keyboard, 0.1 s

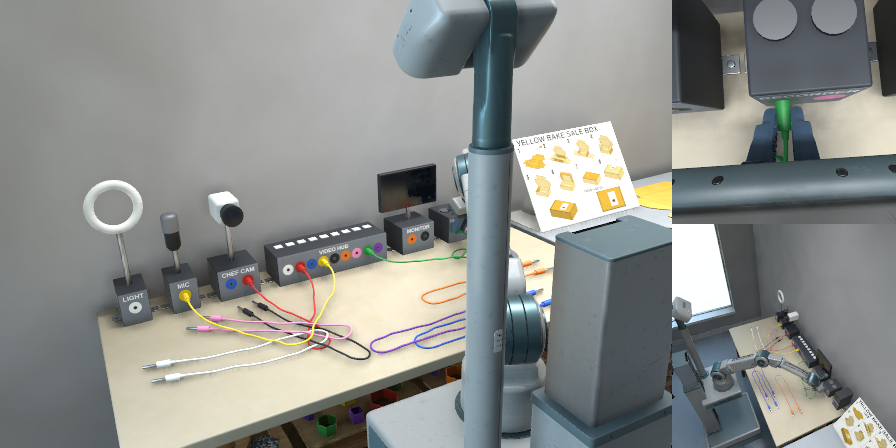R 324 650 1640, -21 87 45, 91 0 42, 13. Base. Camera 703, -2 35 94, 100 6 0

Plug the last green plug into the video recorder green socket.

> d1 s2 x13
